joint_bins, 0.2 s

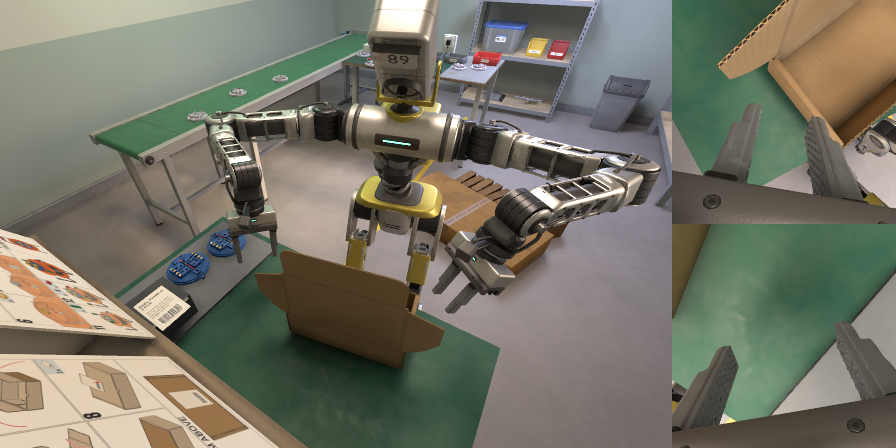R joints 91 65 -88 114 85 -81 10, 443 -265 134, 22 7 -97, 62 -78 9, 75. L joints 105 57 -95 105 103 -69 -4, 485 187 209, 26 -36 -89, -78 -62 2, 35. Torso joints 407. Base. Camera 906 131 730, -70 -27 -66, -34 94 -3

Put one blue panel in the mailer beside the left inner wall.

132 161 122 127 141 122 56 204 133 114 138 74 165 93 42 83 128 128 128 128
